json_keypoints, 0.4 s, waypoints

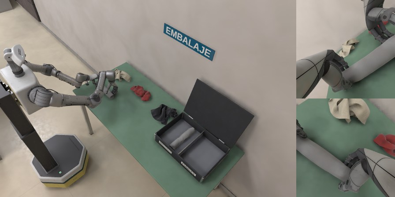R 669 -117 39, -60 3 -80, 80 -4 -60, 55, tips 13 15 134, 25 86 135, 7 86 135, -12 86 131. L 675 75 31, 30 -2 -95, -95 5 -31, 33, tips 14 -24 134, 26 -73 136, 7 -73 136, -12 -64 131. Base. Camera -89 -1423 1603, 47 47 -75, 73 -69 2
{"right": {"points": [740.8, -120.0, 134.8, 638.7, -114.9, 61.5, 698.7, -118.2, 16.3], "thumb": [12.7, 14.9, 134.3], "index": [24.9, 86.2, 135.2], "middle": [6.7, 86.3, 135.3], "ring": [-11.6, 86.5, 131.2]}, "left": {"points": [638.7, 77.1, 145.3, 650.1, 76.7, 23.0, 700.5, 73.8, 39.1], "thumb": [14.1, -23.5, 134.4], "index": [26.2, -72.9, 136.2], "middle": [6.6, -72.5, 136.0], "ring": [-11.6, -64.0, 131.4]}, "base": [0.0, 0.0, 0.000]}

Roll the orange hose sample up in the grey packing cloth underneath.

{"right": {"points": [727.5, -120.1, 143.4, 631.9, -115.3, 59.3, 706.3, -119.3, 17.8], "thumb": [11.5, 10.8, 134.0], "index": [24.9, 90.9, 135.2], "middle": [6.7, 91.0, 135.3], "ring": [-11.6, 92.2, 131.6]}, "left": {"points": [663.5, 75.3, 151.2, 660.3, 75.9, 29.7, 698.1, 73.7, 34.7], "thumb": [16.8, -48.9, 127.7], "index": [23.0, -57.1, 131.3], "middle": [6.6, -63.1, 132.2], "ring": [-11.6, -63.6, 131.3]}, "base": [0.0, -0.1, 0.000]}
